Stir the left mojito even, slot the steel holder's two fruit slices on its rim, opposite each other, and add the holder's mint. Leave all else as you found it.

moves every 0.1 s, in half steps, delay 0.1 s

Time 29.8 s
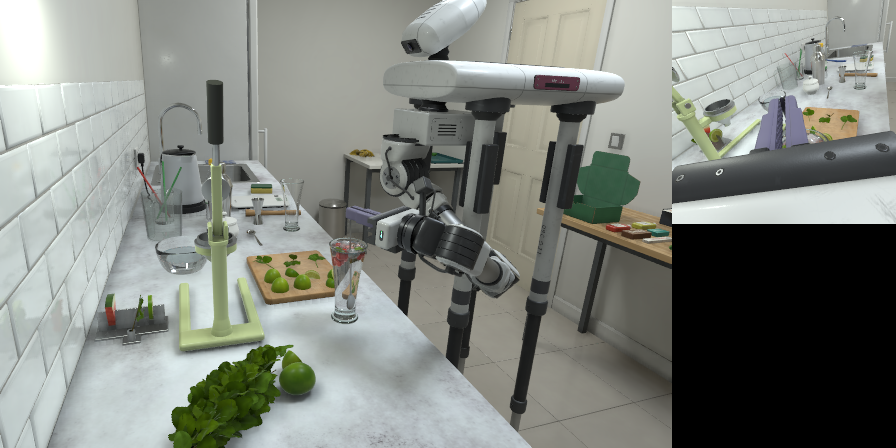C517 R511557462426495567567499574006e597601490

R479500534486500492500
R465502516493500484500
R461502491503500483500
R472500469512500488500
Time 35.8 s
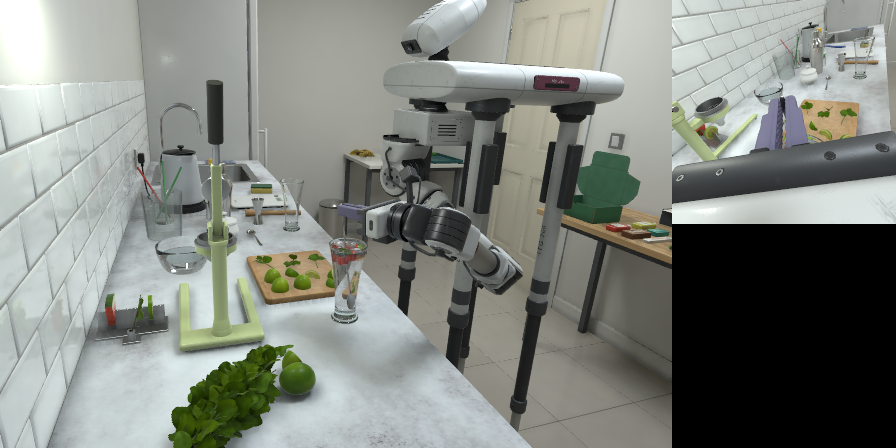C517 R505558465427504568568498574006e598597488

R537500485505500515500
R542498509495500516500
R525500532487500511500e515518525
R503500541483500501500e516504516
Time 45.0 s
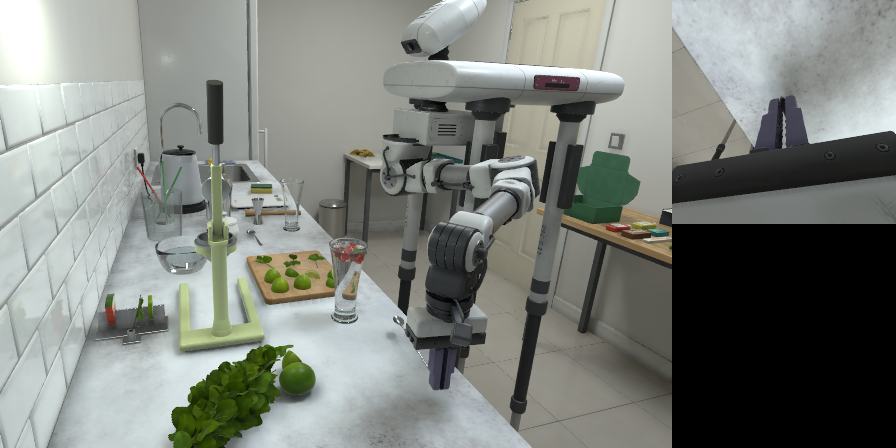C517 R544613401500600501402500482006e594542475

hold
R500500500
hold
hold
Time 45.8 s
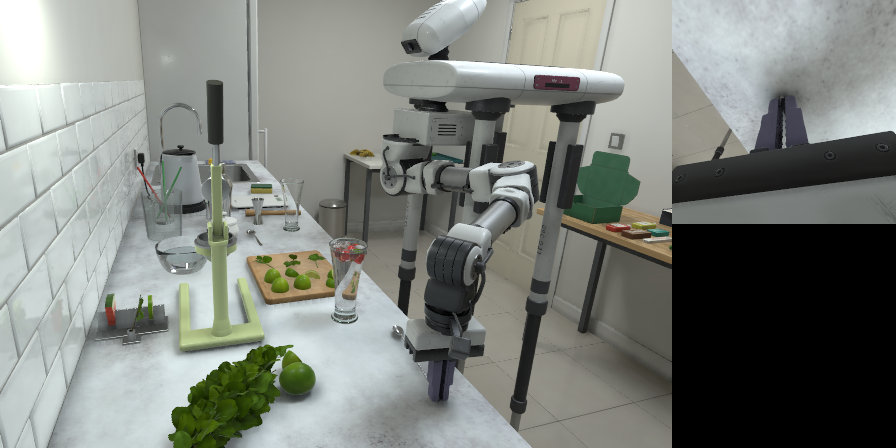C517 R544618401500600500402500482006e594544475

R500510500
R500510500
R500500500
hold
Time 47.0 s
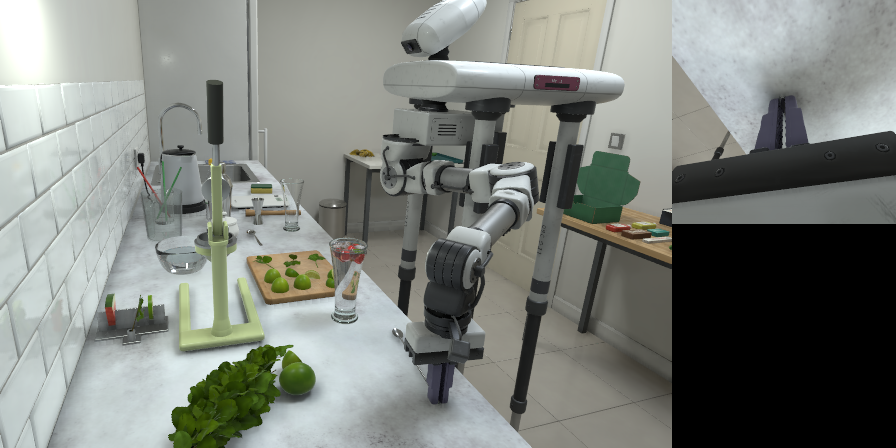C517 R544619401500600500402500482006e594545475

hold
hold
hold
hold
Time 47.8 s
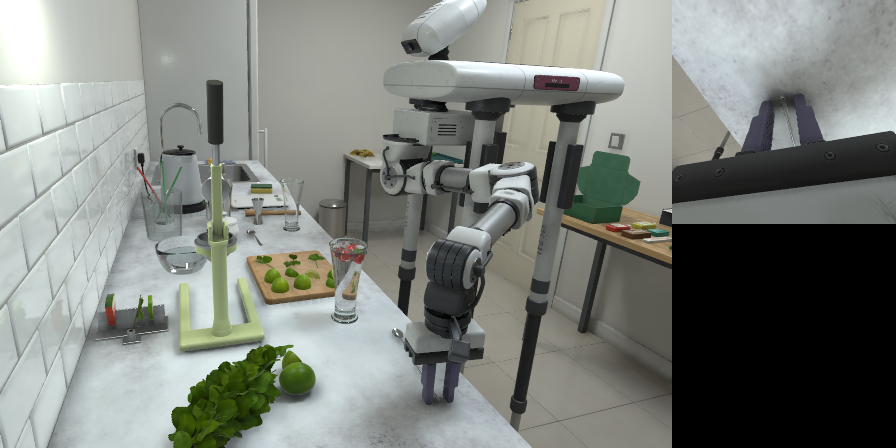C517 R544619401500600500402500482025e594545475

R500478500500500500515
R500452500
R500432500
R500424500
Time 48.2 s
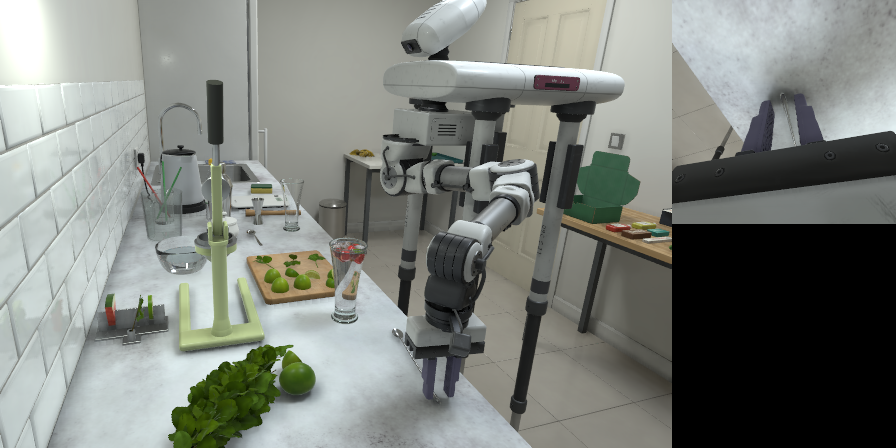C517 R544614401500600500402500482025e594543475

R501422498
R499416497500506500500
R497404501500522500500
R490390508502538501500
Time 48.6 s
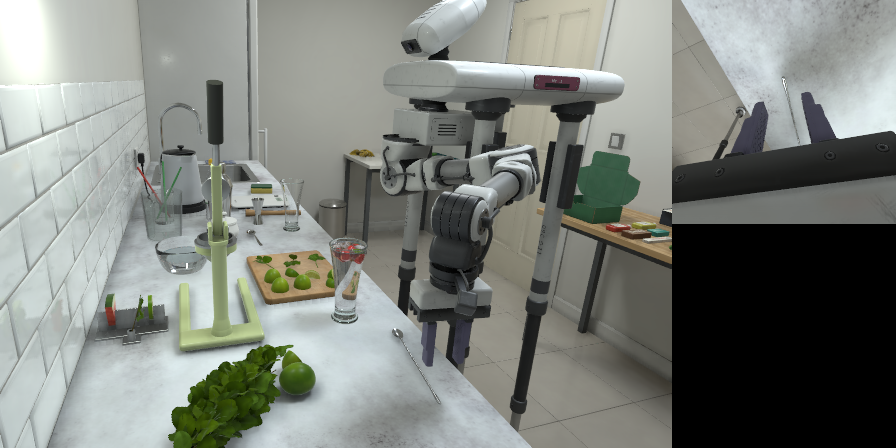C517 R545599400500600500401500483040e593535477

R478390529504552500500
R463400550505558499500
R450418572505562499500
R441436586505562499500e510488511
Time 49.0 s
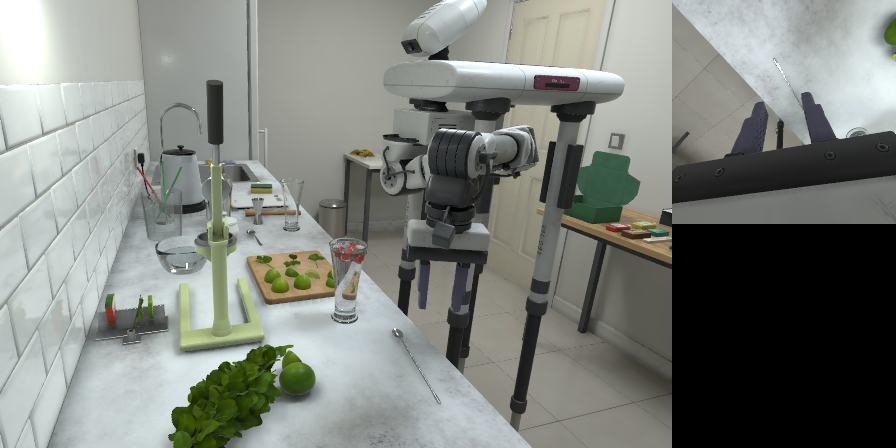C517 R540577406500600502401500516040e592525479

R435450594505562499500e509500505
R426462596505560499500e499496502
R420470599505560496500e488486500
R416478601505560496500e480494490
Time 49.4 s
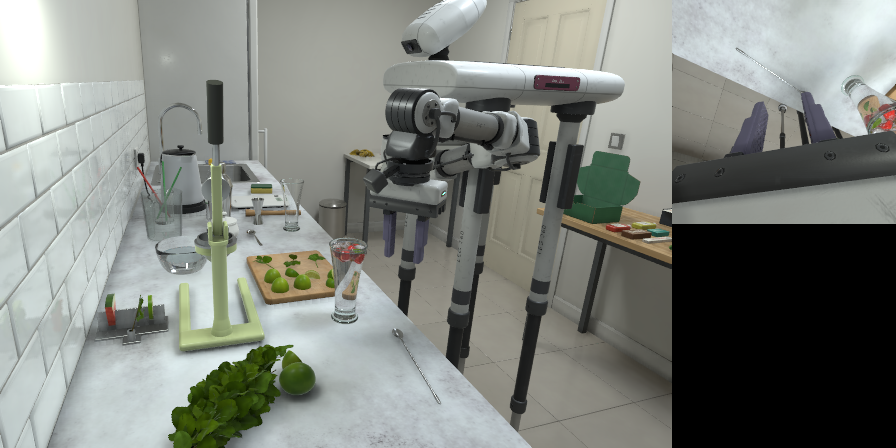C517 R528565424503600504417500556040e593523481

R412486601505558496500e469504482
R411494598505556496500e459502478
R407498593505556496500e447500475
R404502590505556496500
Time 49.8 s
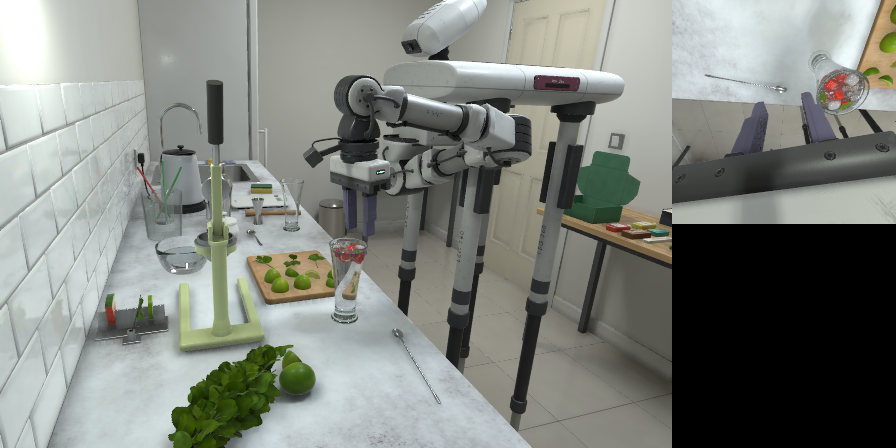C517 R511562444507600503447501585040e587522478

R401506588503554495500
R400510585503554495500
R397514578501554494500
R393518574501552494500
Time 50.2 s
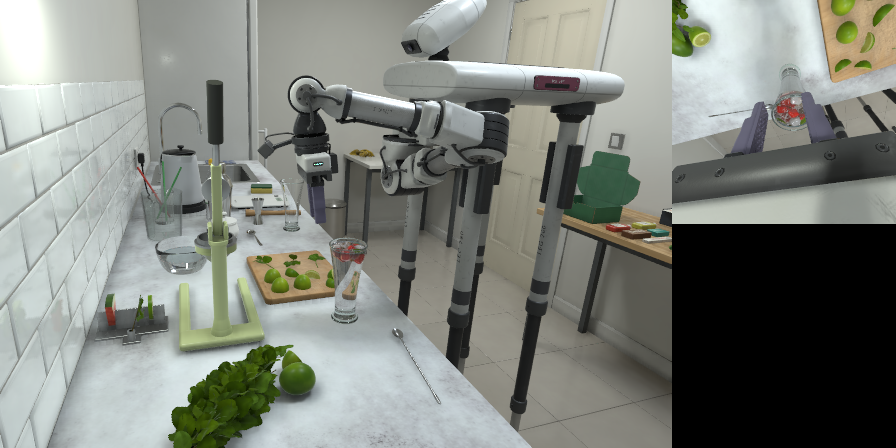C517 R492562462512599501483501599040e572521473

R390520567500552496500
R389524562500552496500
R387526553499552495500
R382530546497552493500
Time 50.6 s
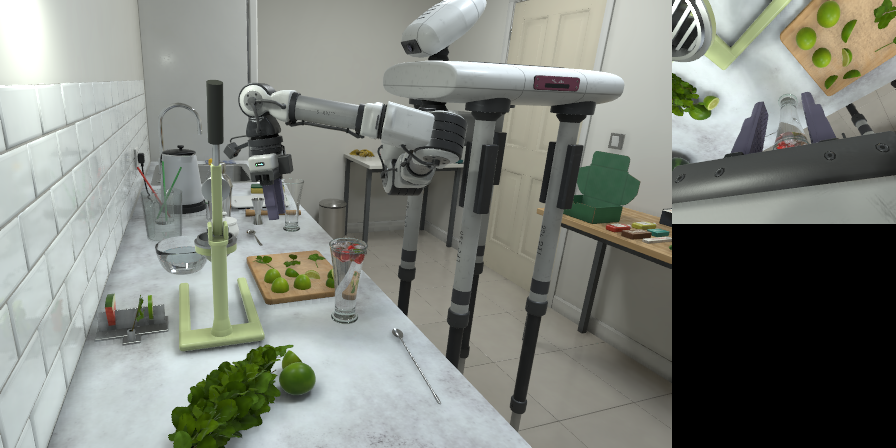C517 R470566476516599496521500598040e549522470

R379534535497552493500
R379538523497552493500
R378540506496550495500
R377542492493550496500
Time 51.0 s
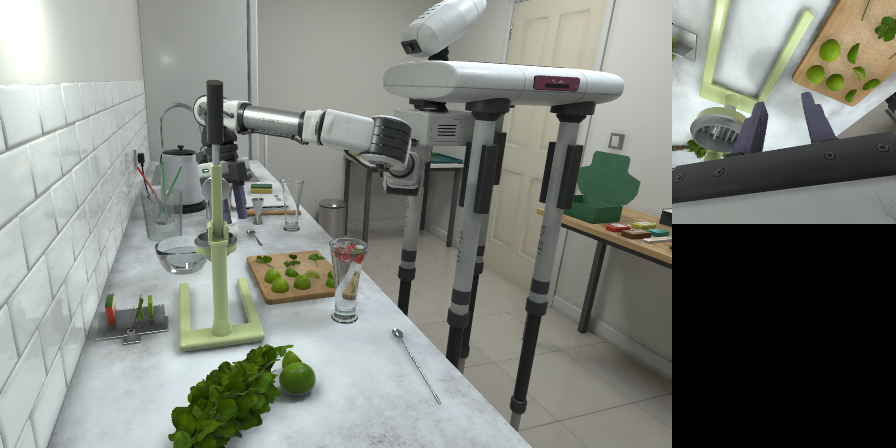C517 R446573484519597488555500584040e523525473

R380544470493550496500
R388546449491548495500
R406544420491544495500
R425538399490540497500
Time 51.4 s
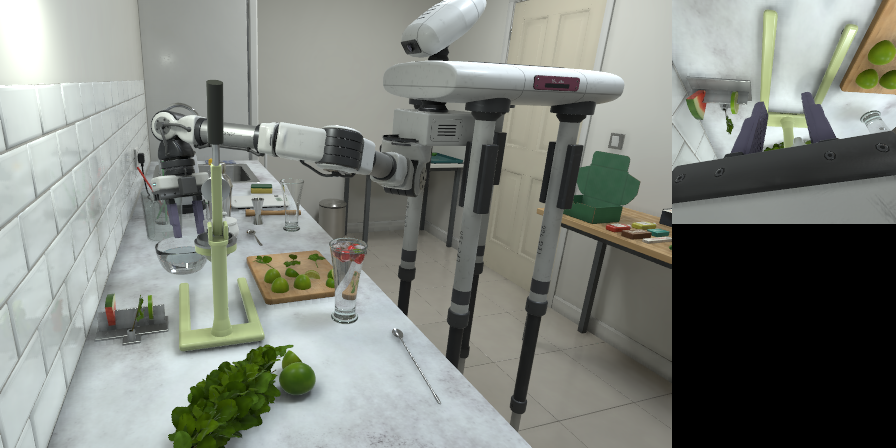C517 R421582480517596478580499560040e501531481

R455528380491534499500
R481520377493528500500
R502512392496518500500
R512506421496510500500
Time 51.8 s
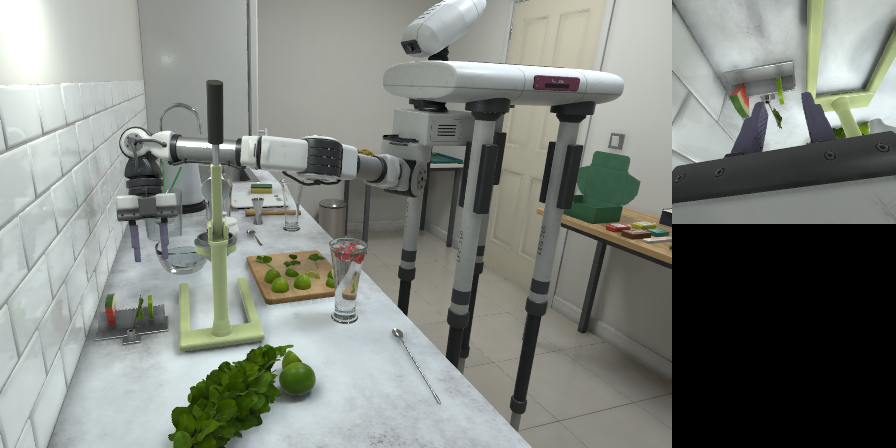C517 R410589459513594470592500539040e493537486

R511500455
hold
hold
hold
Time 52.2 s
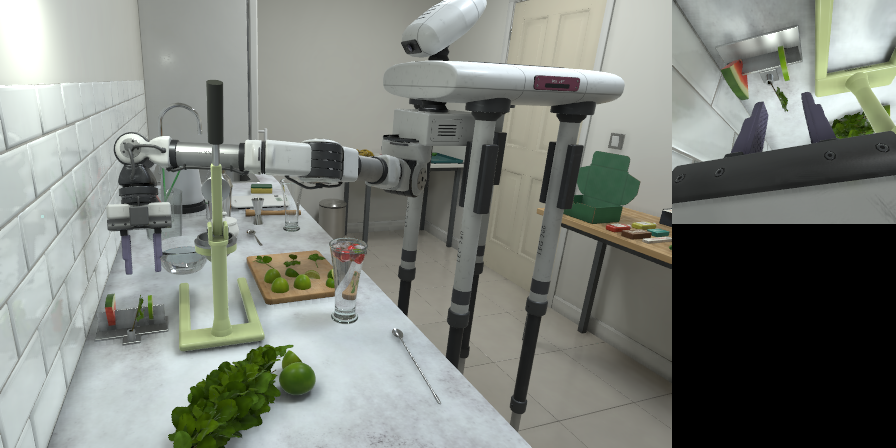C517 R412590449512594468594500534040e494538485

R500518500500502500500
R498534499
R498546499
R498544499
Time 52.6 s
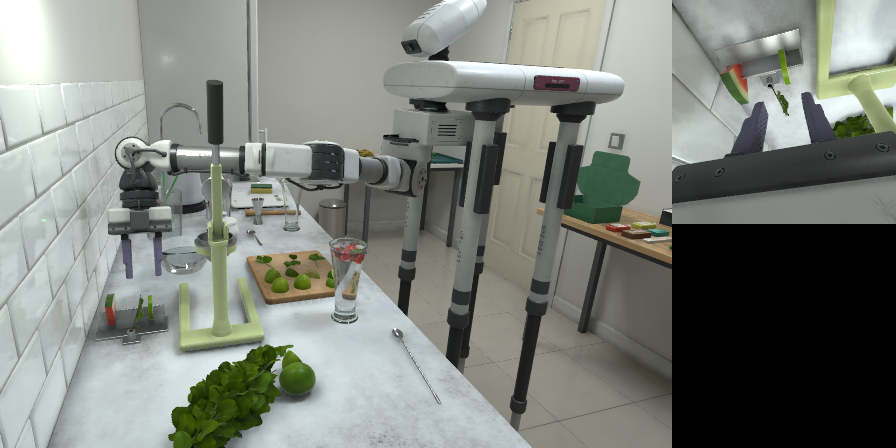C517 R412593449512594468594500534040e494539484

R500542500
R500540500
R500536500
R498532499
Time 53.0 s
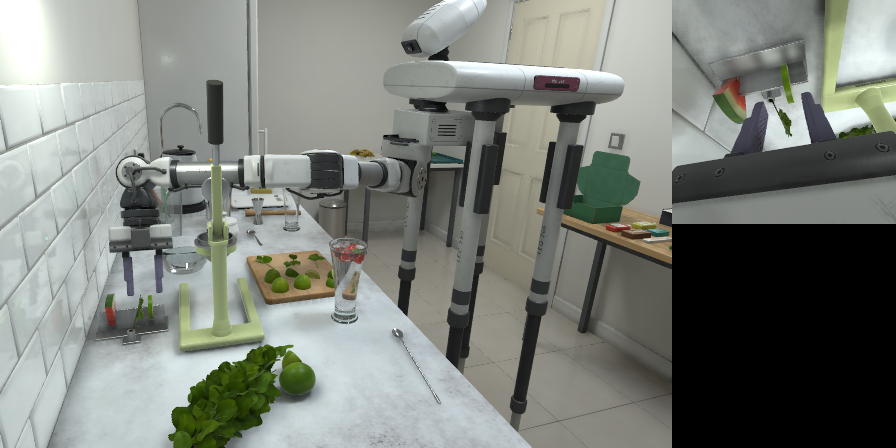C517 R411602449512594468594500534040e494543483

R500520500
hold
hold
hold
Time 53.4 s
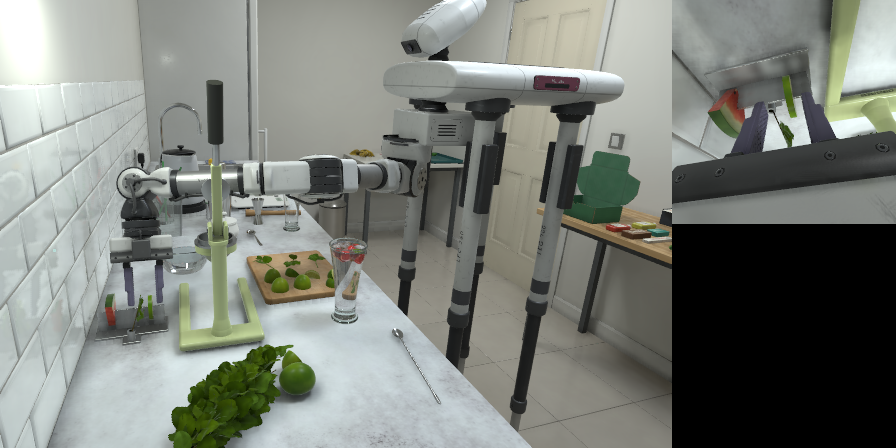C517 R411606449512594468594500534040e494546483

hold
R501500498500500500468
hold
R500500500
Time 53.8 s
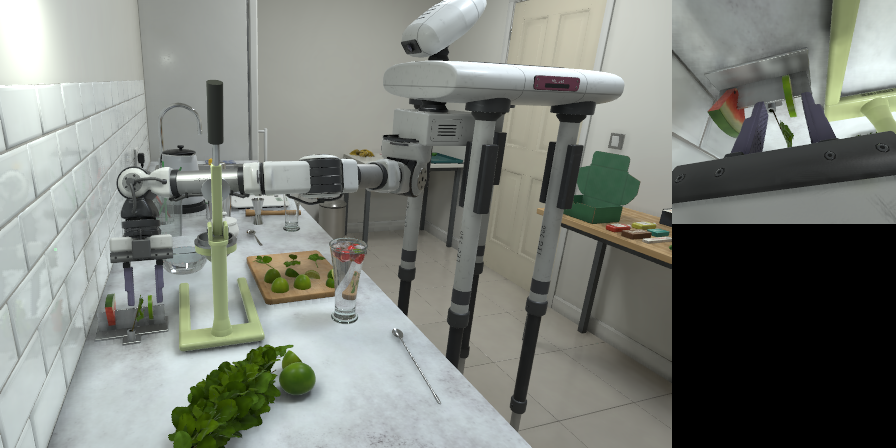C517 R411606449512594468594500534040e494545483

hold
hold
hold
hold
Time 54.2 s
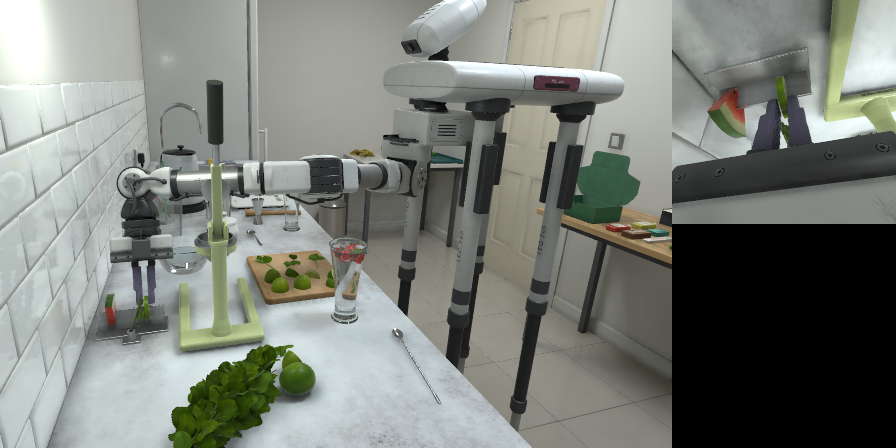C517 R411606449512594468594500534007e494545483

hold
R500478500
R500454500
R502430501
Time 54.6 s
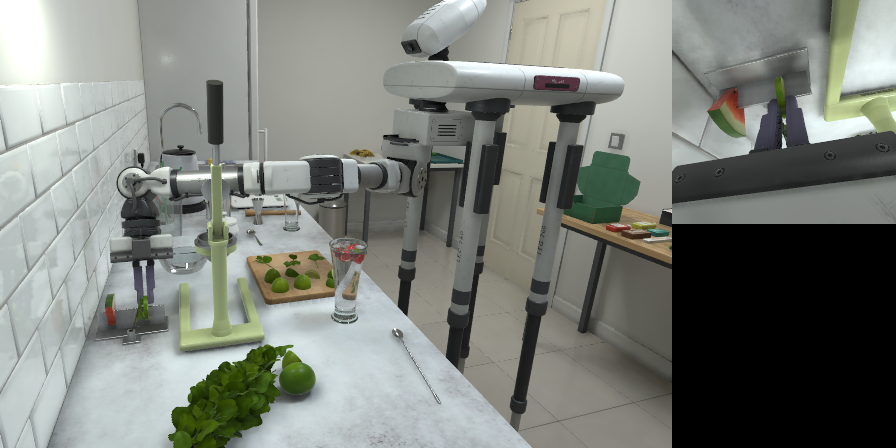C517 R411605449512594468594500534007e494545483

R504422505502502501500
R504406509502508501500
R504396516500514500500
R508388530500530500500
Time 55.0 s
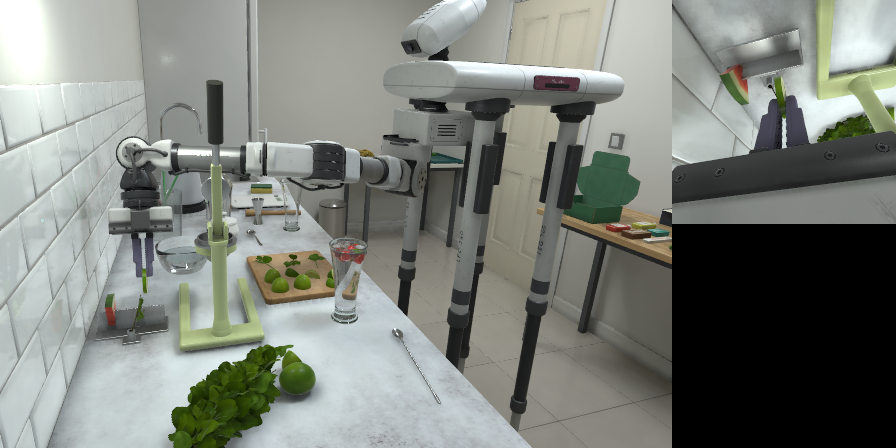C517 R412589449510594468595500532007e495537484

R512388542500544500500
R524398549501556498500
R536412552501560498500
R555428549503560499500
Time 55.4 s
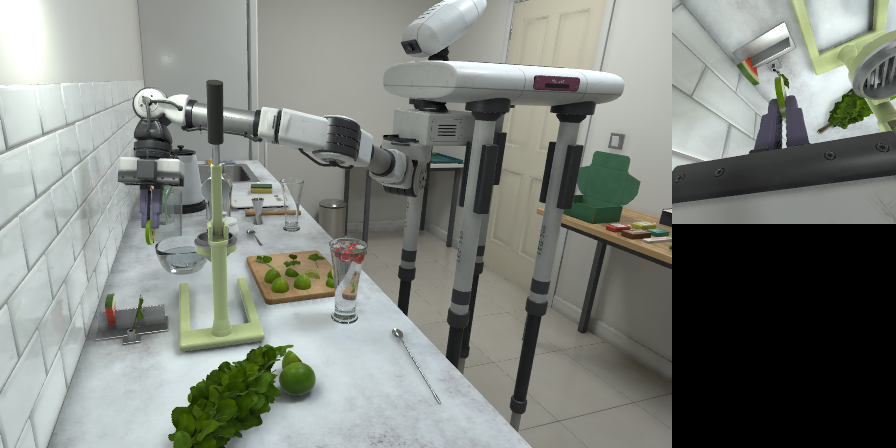C517 R414567457501594466600501504007e503524482

R571440545504560498500
R591456538505560496500e613484463
R606466533505558496500e623498462
R618480524508554495500
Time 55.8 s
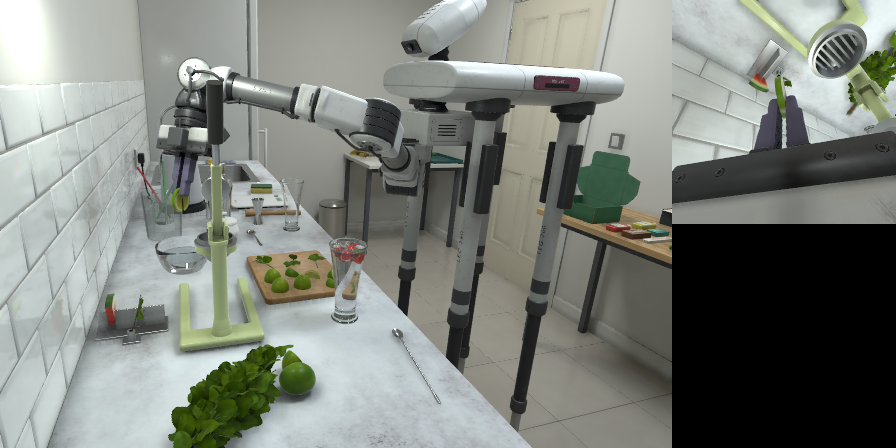C517 R428554466487595470593500462007e524517476

R624488516508548495500
R628498509508542495500
R630506501509536493500
R631512495507530492500
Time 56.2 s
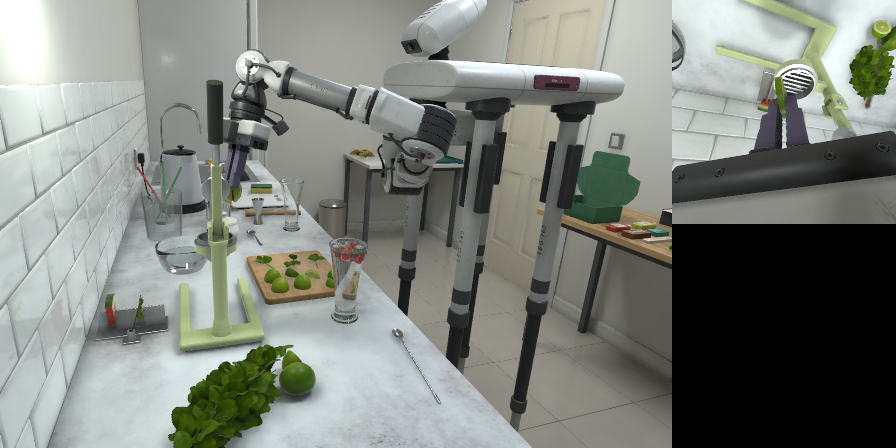C517 R453550470480596479574500433007e550520470

R631514487507524492500
R630518485507520492500
R629522479508516491500e617530526
R627526475508512491500e614514540
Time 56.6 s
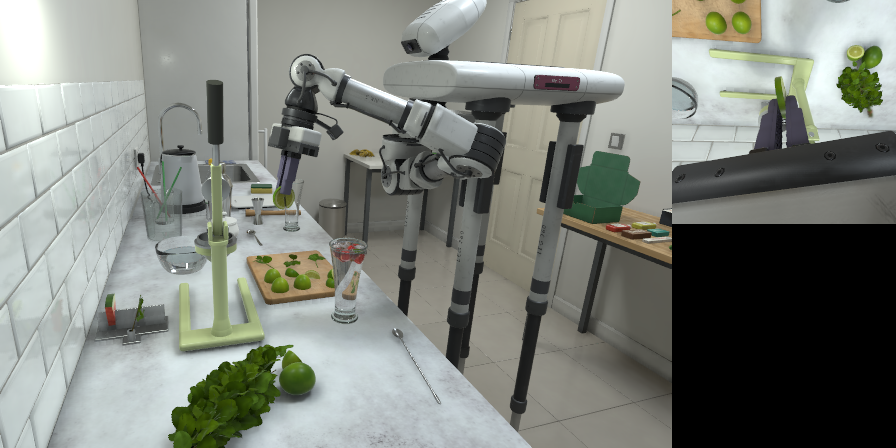C517 R479552468481597485560500420007e574528471

R620526474508508491500e602520540
R597524479507506492500e571528529
R566520483507504492500e544520519
R534512490e520510510
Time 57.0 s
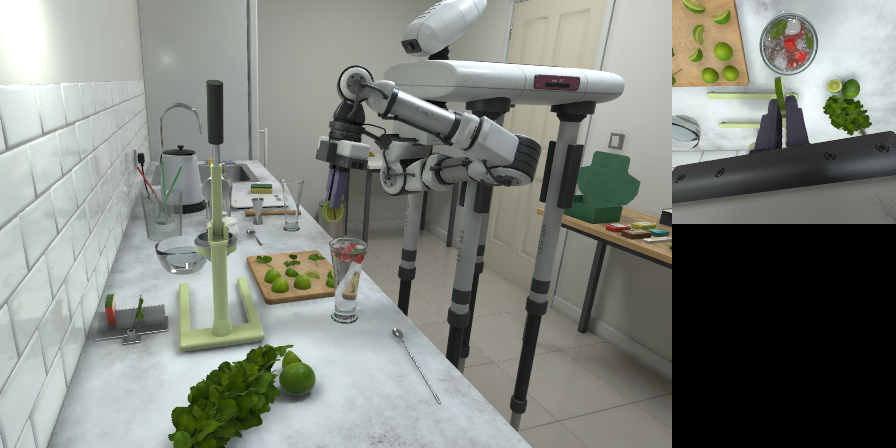C517 R503557463485599491554500416007e594533478

hold
hold
hold
R485510491499498497500
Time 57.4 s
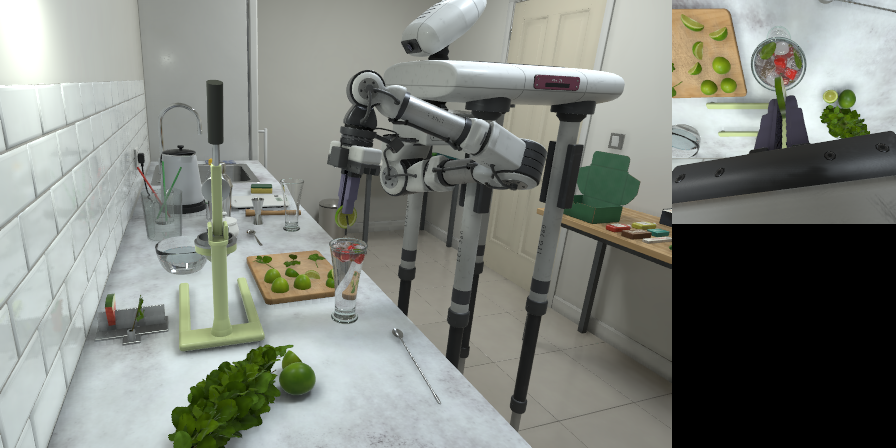C517 R507559462487599493554501416007e597534479

R471522483
R464532478
R467534480
R479532488
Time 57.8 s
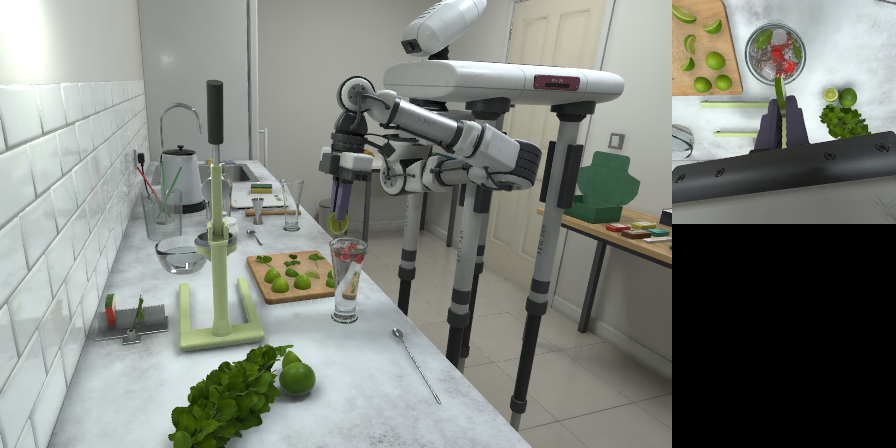C517 R502562459489599493554500416007e593534476

R493530496
R502520501
hold
hold
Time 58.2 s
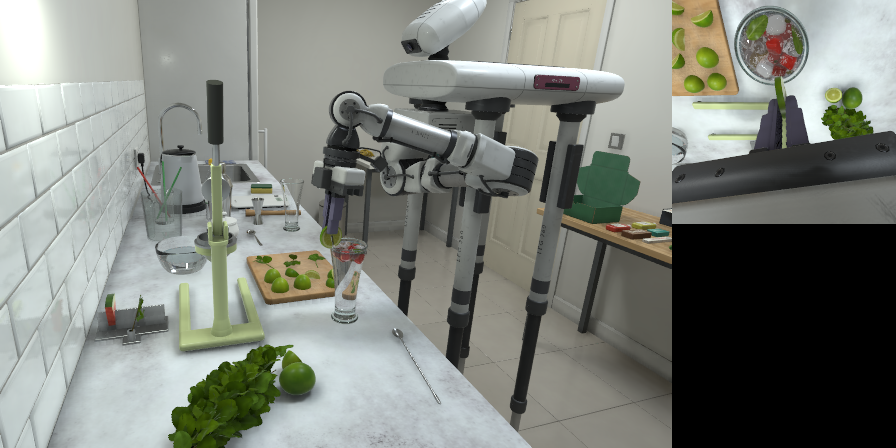C517 R500568458489599493554500416007e591537475

hold
R499502502
R500506500
R502510501
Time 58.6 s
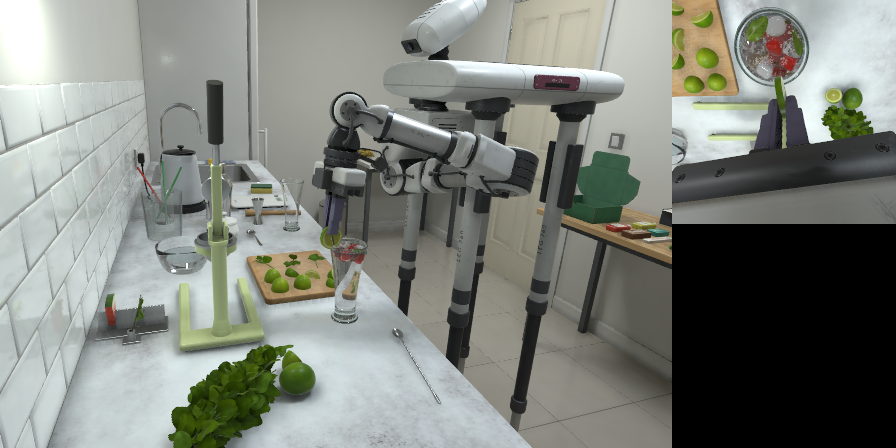C517 R500568458489599493554500416007e592537475

R502512501
R503512502
R502512501
R502510501
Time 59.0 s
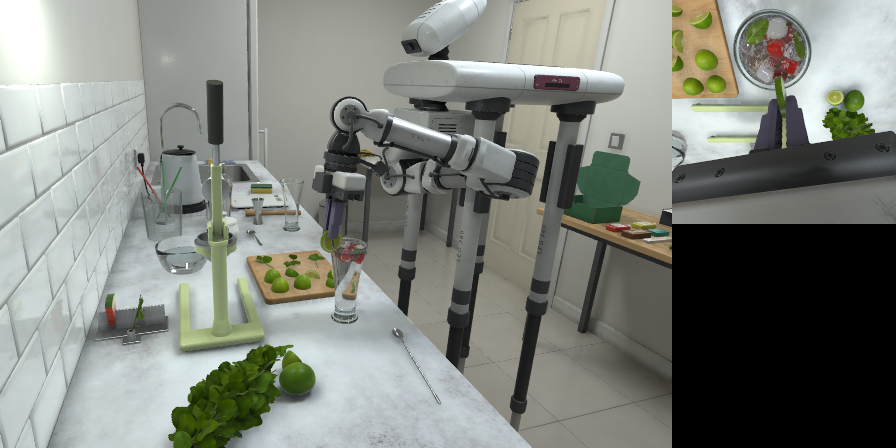C517 R500570458489599493554500416007e592539475

R502510501
R502510501
R502510501
R502508501
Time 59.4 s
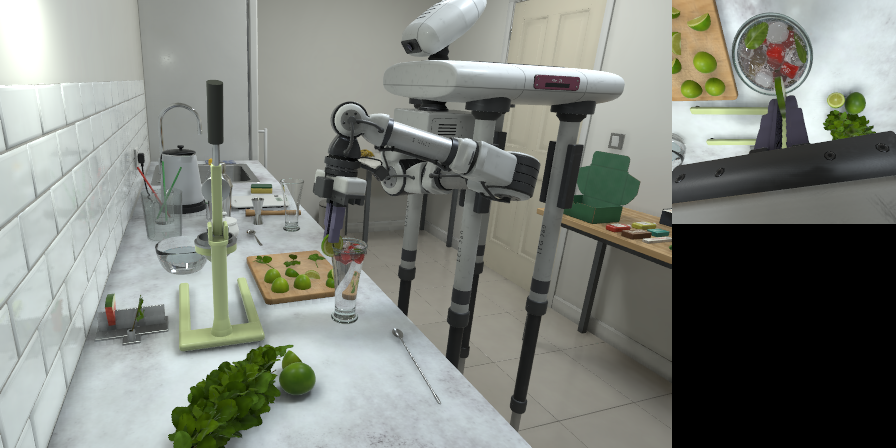C517 R501573458489599493554500416007e593540475

R502510501
hold
hold
hold
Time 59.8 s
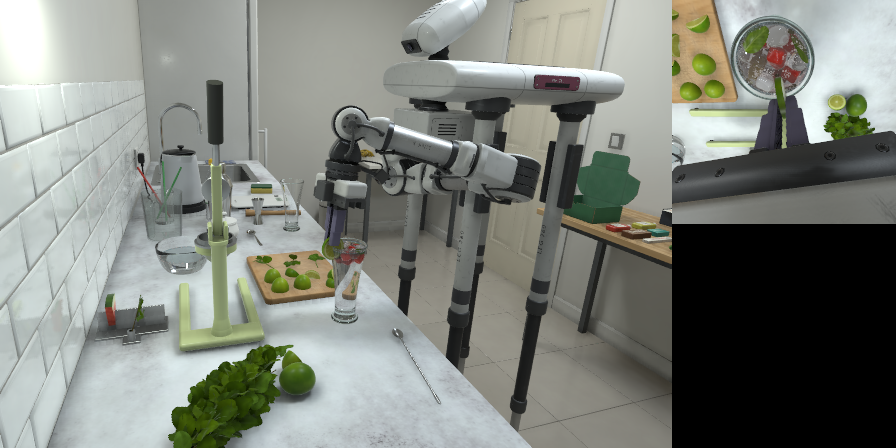C517 R501574459489599493554500416007e593541475

hold
hold
hold
hold
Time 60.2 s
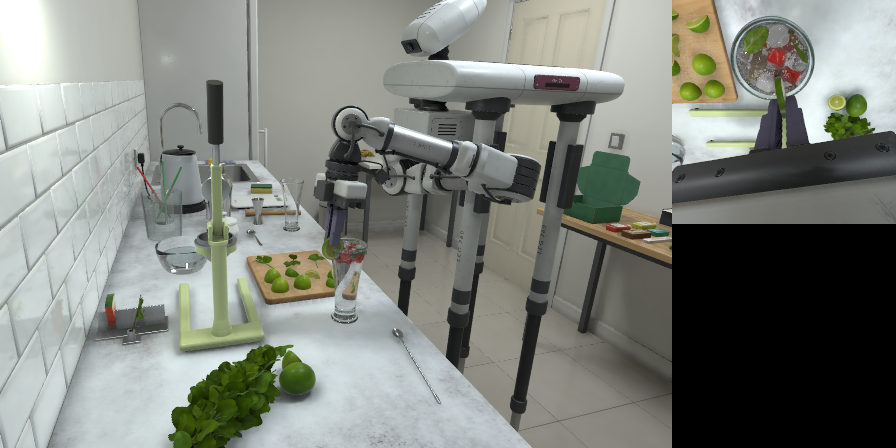C517 R501574459489599493554500416007e593541475

R500500500500500500523
hold
hold
hold
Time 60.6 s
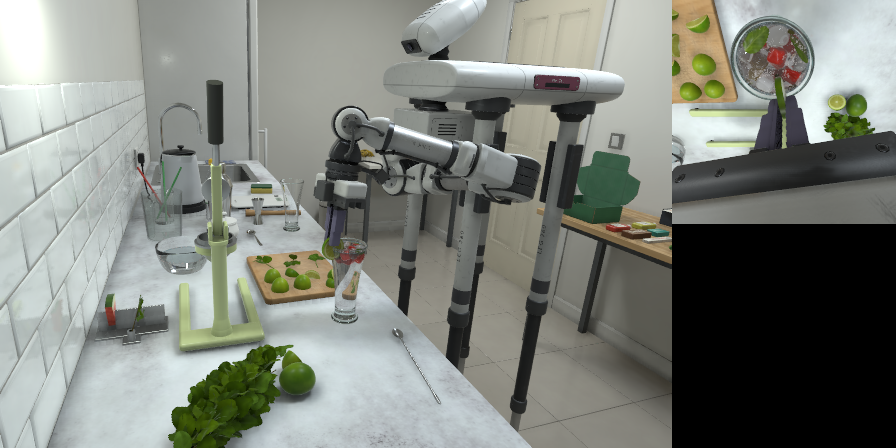C517 R501574459489599493554500416007e593541475

hold
hold
hold
hold
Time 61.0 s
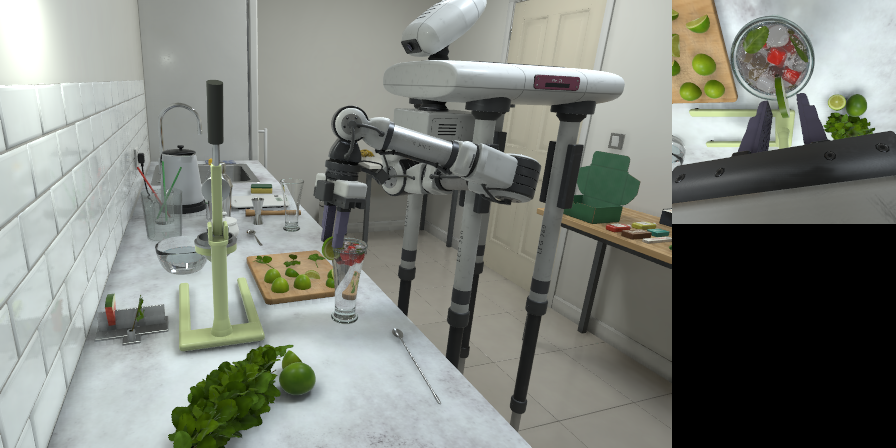C517 R501574459489599493554500416030e593541475

hold
R497478498500500500540
R491454495500500500540
R488434493500500500540
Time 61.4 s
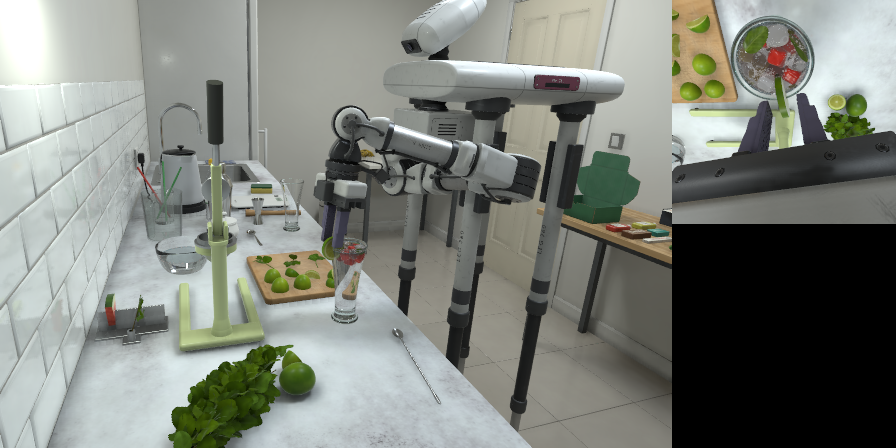C517 R501573458489599493554500416030e593540475

R485428494499498502540
R473424498497496505540
R455428508493494508540
R429454537492490509527
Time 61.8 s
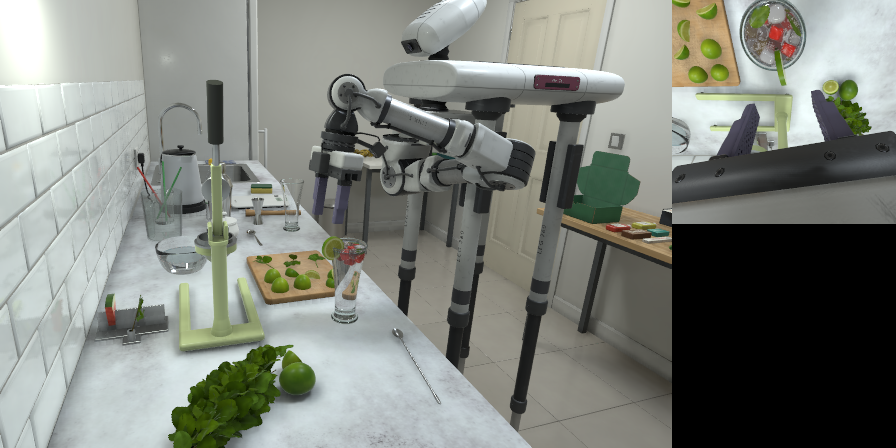C517 R497559457487599492555500417068e588533475

R408484564493486508500e438456491
R397510576493482508500
R393520574495480509500
R392528568496478507500
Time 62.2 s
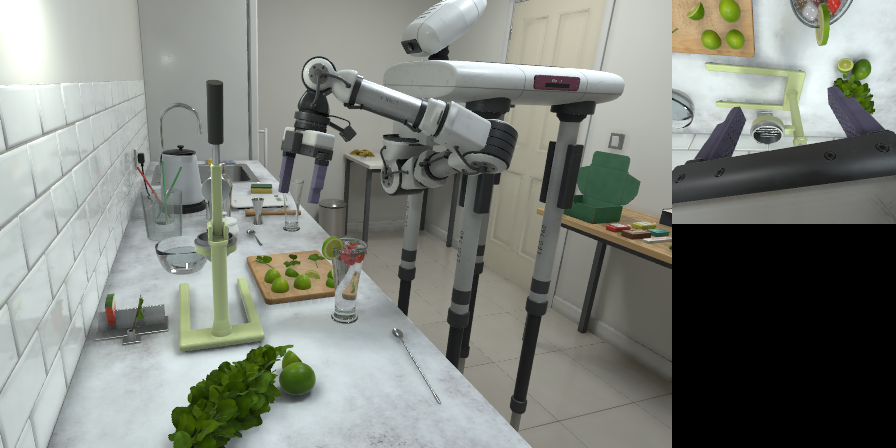C517 R481553468483597485563499422095e576524473

R390532560494476506500e387494482
R387536553494472506500e376504484
R386540543494468506500e371506493
R382542530494464506500e366518499
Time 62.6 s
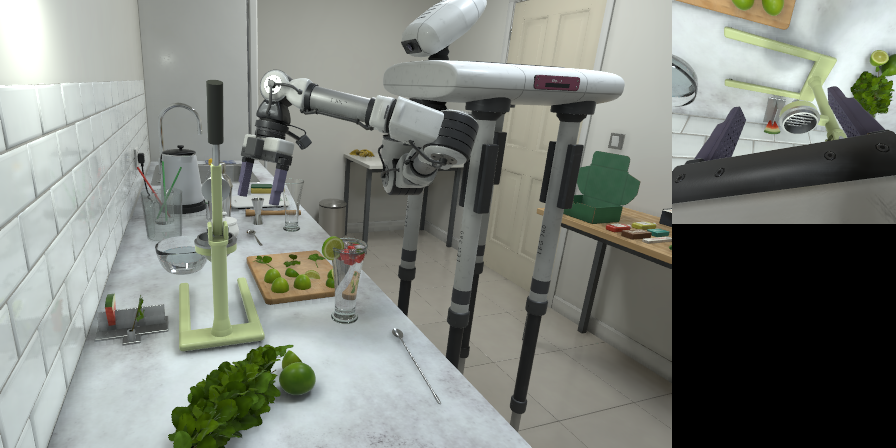C517 R458560481483596479575499434095e554521470

R383546516494460506500e365524508
R383552497495454504500
R388552477495450504500
R397554455495446504500
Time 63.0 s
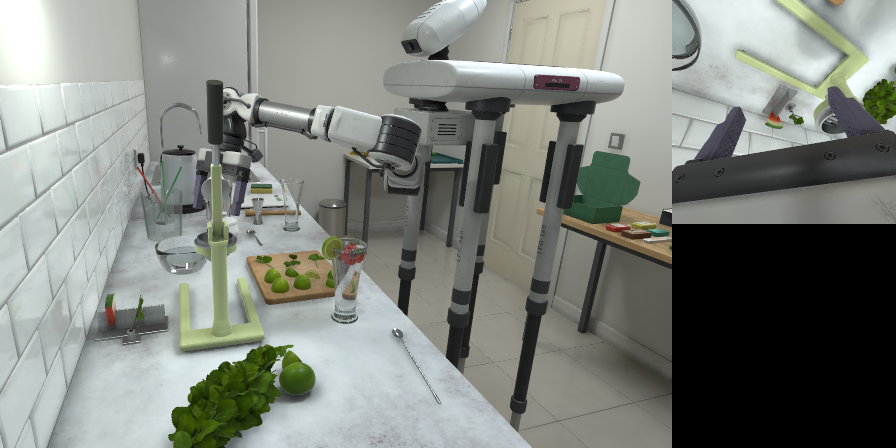C517 R435569485487595471591499458095e527524472

R406554435496442502500
R424554413496440502500
R442550398496442502500
R466548386498446503500
